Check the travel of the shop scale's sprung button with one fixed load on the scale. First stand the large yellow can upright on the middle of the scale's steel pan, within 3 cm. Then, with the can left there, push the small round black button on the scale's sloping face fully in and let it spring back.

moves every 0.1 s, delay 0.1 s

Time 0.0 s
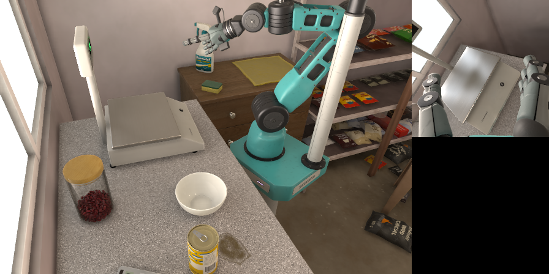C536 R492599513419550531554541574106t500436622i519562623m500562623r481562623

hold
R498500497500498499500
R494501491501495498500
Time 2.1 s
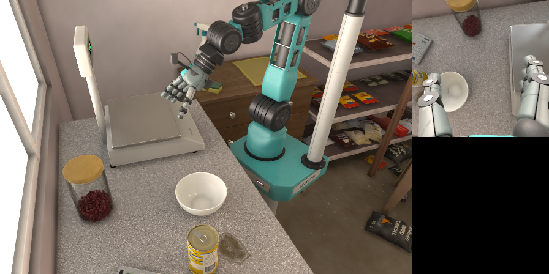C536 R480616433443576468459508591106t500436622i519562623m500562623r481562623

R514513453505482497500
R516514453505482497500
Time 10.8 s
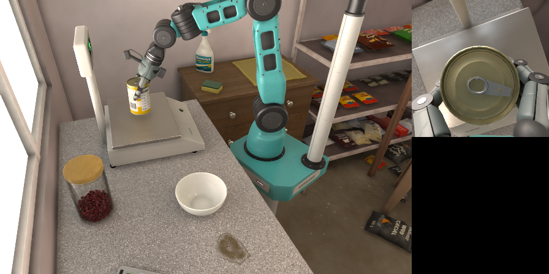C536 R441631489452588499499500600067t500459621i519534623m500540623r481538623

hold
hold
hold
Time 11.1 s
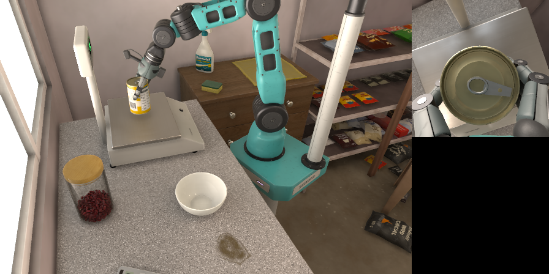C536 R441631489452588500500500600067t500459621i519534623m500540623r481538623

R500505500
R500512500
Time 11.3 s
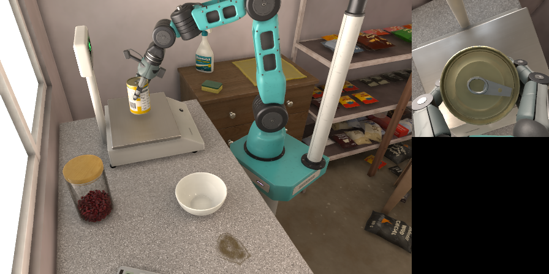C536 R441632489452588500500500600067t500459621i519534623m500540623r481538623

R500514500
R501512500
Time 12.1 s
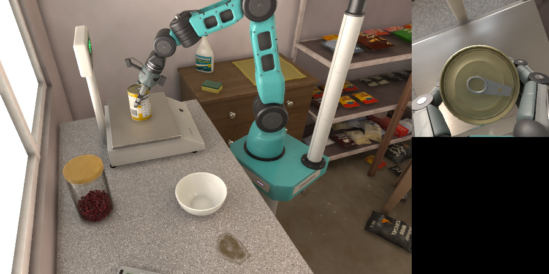C536 R441639489451587500500500600067t500458621i519534623m500540623r481538623

R500503501t500520498i500489498m500489499r500488499
Rt500501500i500499500m500500501r500500501
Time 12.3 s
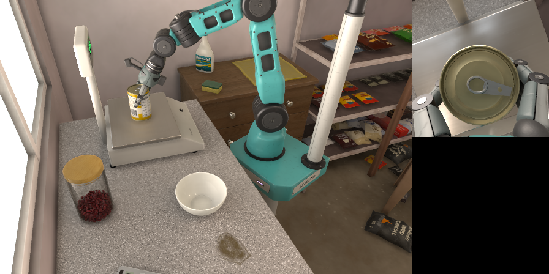C536 R441639489451587500500500600067t500458621i519534623m500540623r481538623

Rt500499500i500501500m500501500r500501500
hold
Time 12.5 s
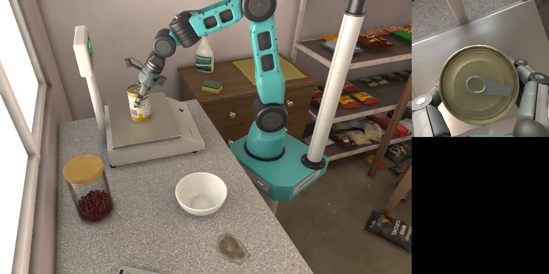C536 R441639489451587500500500600070t500456621i519535623m500541623r481539623

Rt500501500i500501500m500501500r500501500
Rt500500501i500501500m500501500r500501500
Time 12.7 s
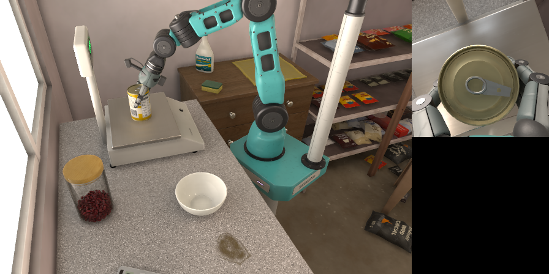C536 R441639489452587500500500600071t500455621i519536623m500542623r481540623

Rt500496500i500505500m500505500r500505500
Rt500493500i500513500m500508500r500508500
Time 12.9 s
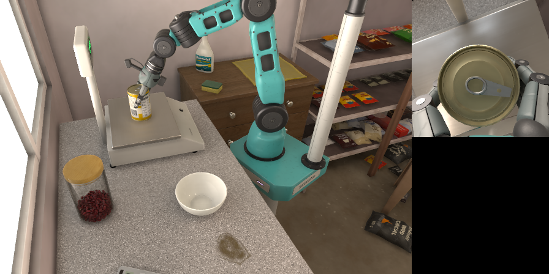C536 R441639489452588500500500600074t500454621i519537623m500543623r481541623

Rt500490500i500515500m500511500r500510500
Rt500491500i500513500m500510500r500510500
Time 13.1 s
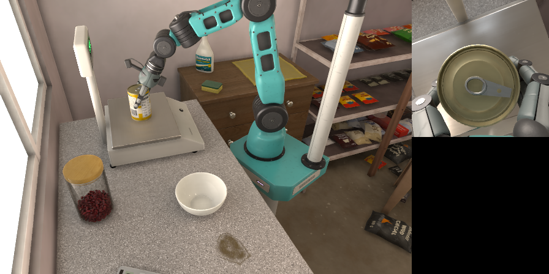C536 R441639489452588500500500600081t500451621i519544624m500548624r481545623

Rm500506500
Rt500498501m500502500
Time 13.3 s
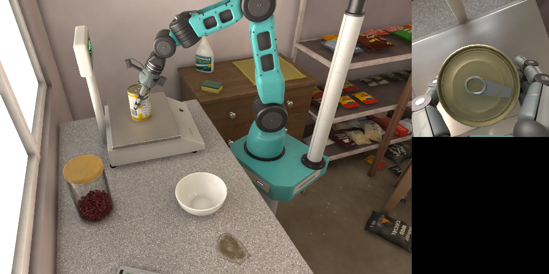C536 R441639489452588500500500600093t500446621i519552624m500554624r481551623

Rm500499500
hold
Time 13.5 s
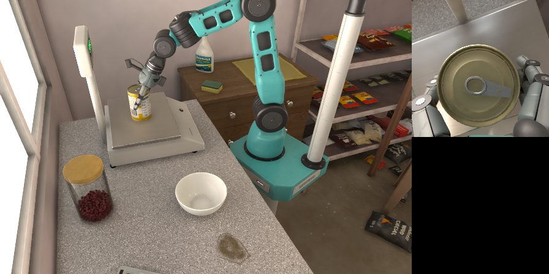C536 R441639489452588500500500600095t500445622i519553624m500555624r481553623

R505499500500499500500
R512497500500497500500
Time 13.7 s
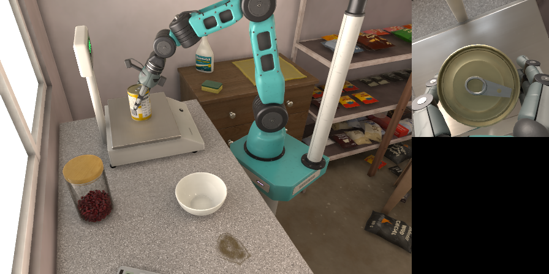C536 R442639489452588499499500600094t500445622i519553624m500554624r481553623

R524494500500495500500
R535492500500492500500
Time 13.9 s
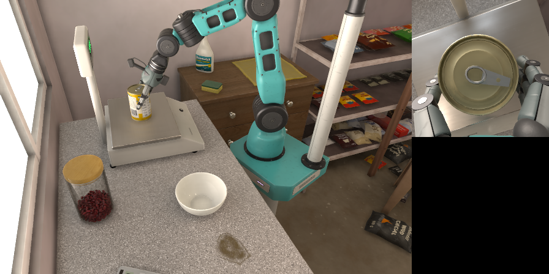C536 R447638489452588498496500600094t500445622i519553624m500554624r481553623

R544491502500490501500
R548493506500489500500
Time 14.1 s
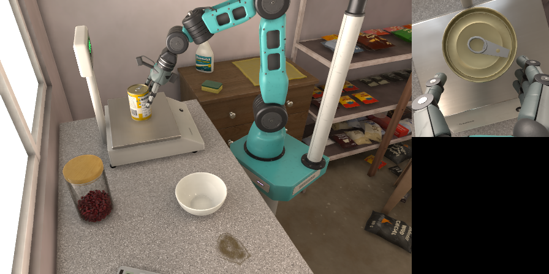C536 R456636490451587494488500599094t500445622i519553624m500554624r481553623

R547499514500489500500
R540509526500488500500
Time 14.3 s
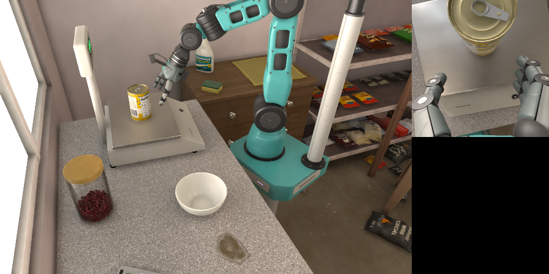C536 R466635493452587490480500598094t500445622i519553624m500554624r481553623

R533516534500488500500
R529520538500489500500
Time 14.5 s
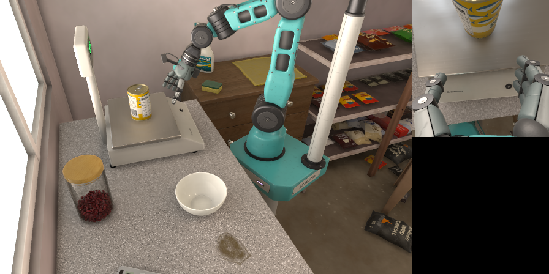C536 R473638500452587486472500596094t500445622i519553624m500554624r481553623

R527520538500489500500
R526520537500489499500
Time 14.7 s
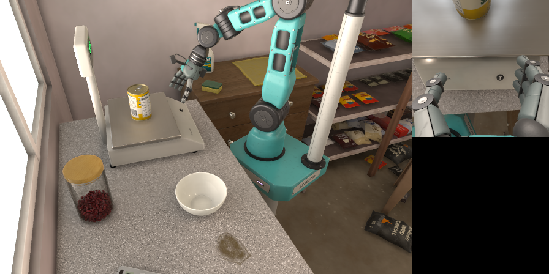C536 R478642506453586483466500594094t500445622i519553624m500554624r481553623

R522517532500491499500
R516512523500494500500
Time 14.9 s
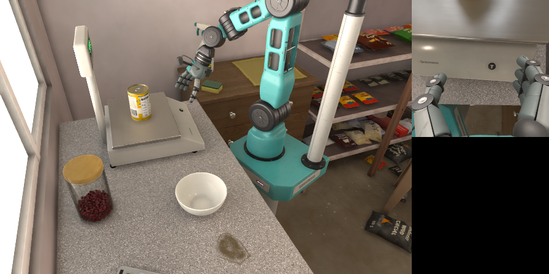C536 R483646514455587479459500591094t500445622i519553624m500554624r481553623

R509507514500496500500
R504503506
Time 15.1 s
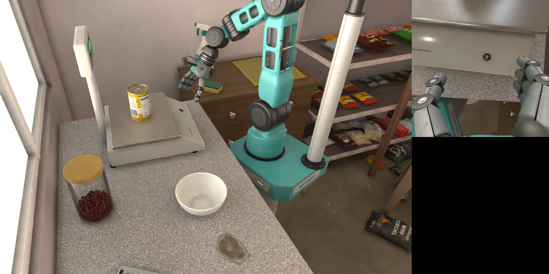C536 R486648518455586477455500589094t500445622i519553624m500554624r481553623

hold
hold
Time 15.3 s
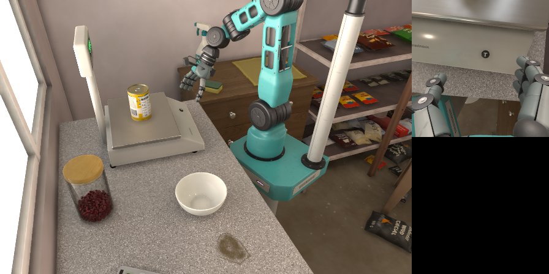C536 R487648519455586477454500589094t500445622i519553624m500554624r481553623

hold
Rt500504501i500498501m500498501r500498501
Rt500524506i500489504m500489504r500489504
Rt500548506i500471508m500475507r500471508
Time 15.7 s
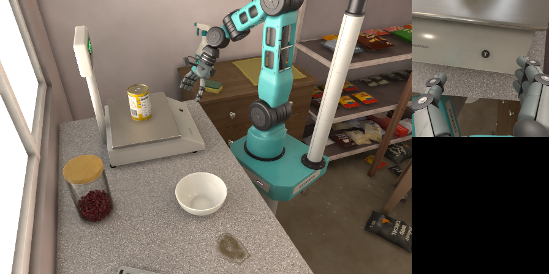C536 R487648519456587477454500589093t500445622i519553624m500554624r481553624

Rt500567496i500460506m500460506r500462507
Rt500570482i500468504r500465503
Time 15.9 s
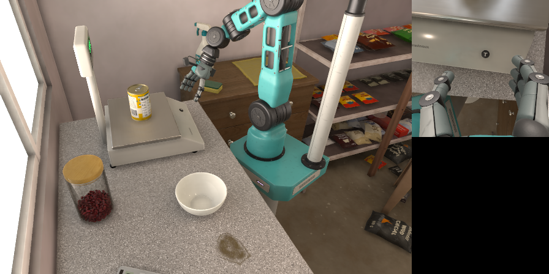C536 R487648519456587477454500589068t500462628i519544628m500545627r481544628

Rt500554479i500476500m500473500r500479500
Rt500531484i500488499m500487499r500491499
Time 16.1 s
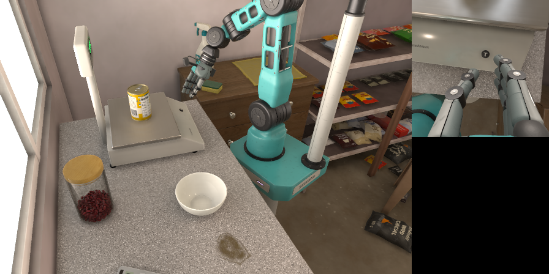C536 R487648519456587477454500589000t500510623i519518632m500519632r481517632

Rt500513492m500493499r500497499
Rt500505496i500491493m500480492r500490492
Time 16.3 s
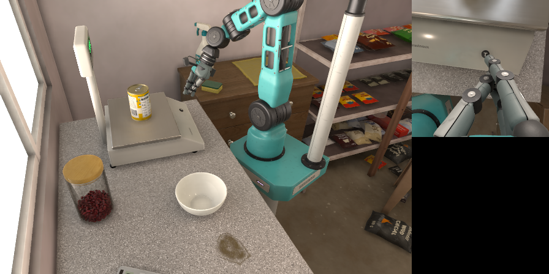C536 R487648519456587477454500589000t500517621i519511631m500525632r481513631

Rt500494500i500495479m500480478r500493480
Rt500485501i500501466m500482465r500496466
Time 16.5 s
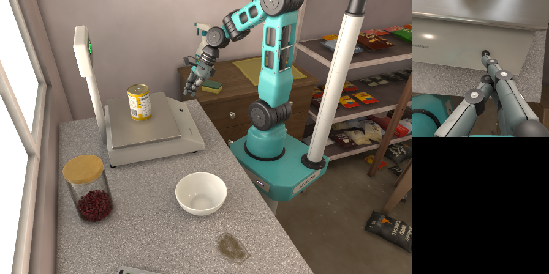C536 R487648519456587477454500589000t500516621i519504628m500522631r481506627

Rt500486500i500507470m500489464r500506468
Rm500486470r500508482
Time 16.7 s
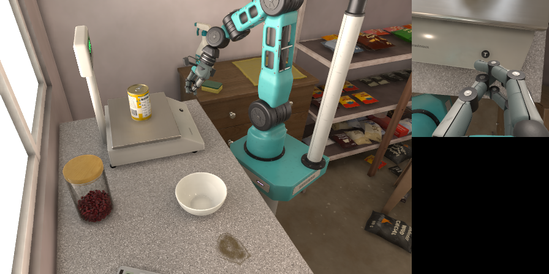C536 R487648519456587477454500589000t500510620i519501605m500520616r481501605

Rt500494499i500505494m500497487
Rt500494500i500504498m500501497r500504498
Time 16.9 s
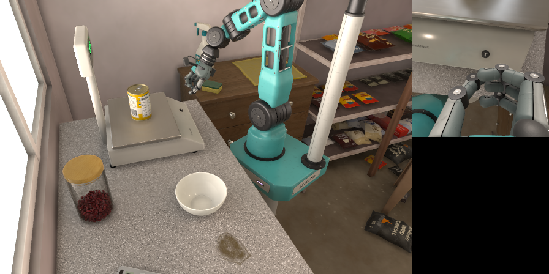C536 R487648519456587477454500589000t500503622i519507594m500509595r481507593

Rt500498499i500502497m500501498r500502498
R498504500t500497501m500500497r500501498
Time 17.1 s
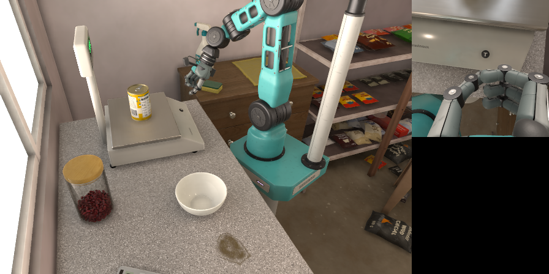C536 R487648519456587477454500589000t500502620i519508594m500510594r481508593

R494510499
R489517497t500499501
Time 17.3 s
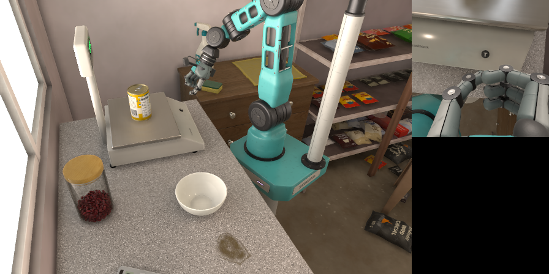C536 R486649519456587477455500589000t500500620i519509592m500510592r481509592

R486523496
R485525496t500501501m500499500
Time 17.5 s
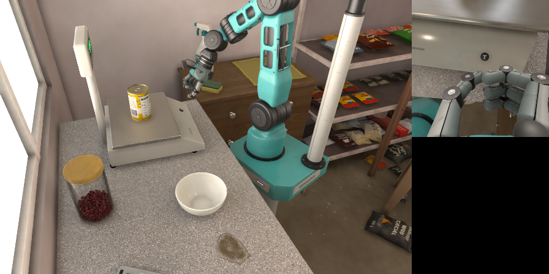C536 R484652518456587477454500589000t500499621i519509591m500510591r481509591

R487524496
R489519497
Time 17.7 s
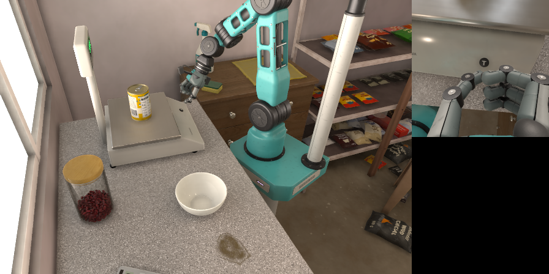C536 R480659517456587477454501589000t500499622i519509591m500510591r481509591

R492513498
R495509498
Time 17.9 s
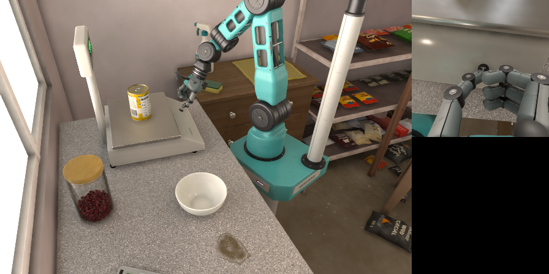C536 R478663516456587477454500589000t500500622i519509591m500509591r481509591

R496508498
R495508499
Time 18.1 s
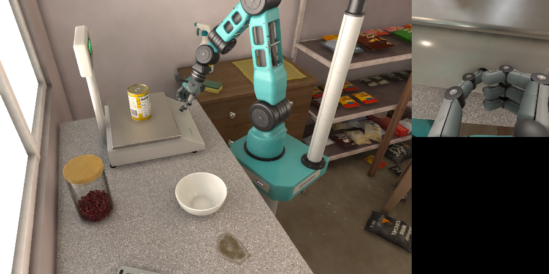C536 R477664516456587477454500589000t500500622i519509591m500509591r481509591

R493511500
R492511500
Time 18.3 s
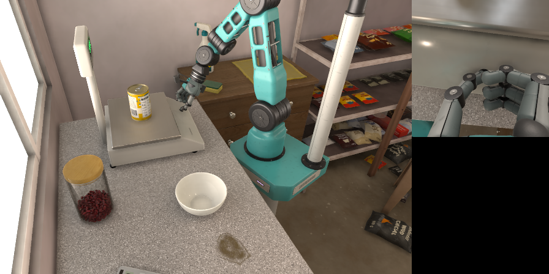C536 R477665515456587477454501589000t500502620i519509591m500509591r481509591

Rt500498502
R492510502t500498503
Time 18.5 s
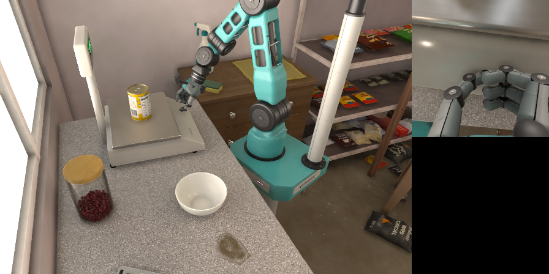C536 R477665515456587477454500589000t500503618i519509591m500509591r481509591

hold
Rt500496505
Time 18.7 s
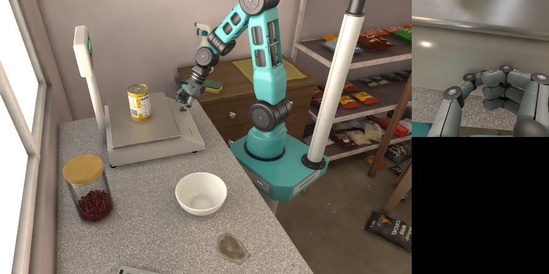C536 R477665515455586477454500589000t500503617i519509591m500509591r481509591

R496505503t500496506
R499499504t500495507
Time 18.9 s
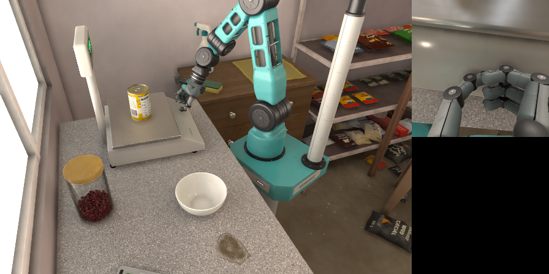C536 R477666515455586477454500589000t500504617i519509591m500509591r481509591

R504491504
R510482504t500495505
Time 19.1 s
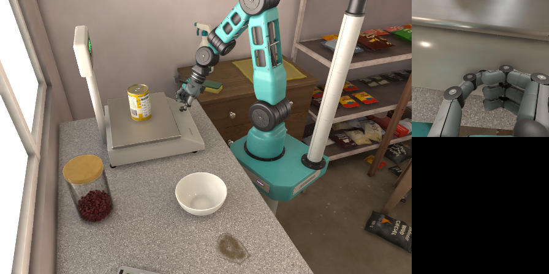C536 R477665516455586477455500589000t500503620i519509591m500509591r481509591

R517472504
R522463506t500500499
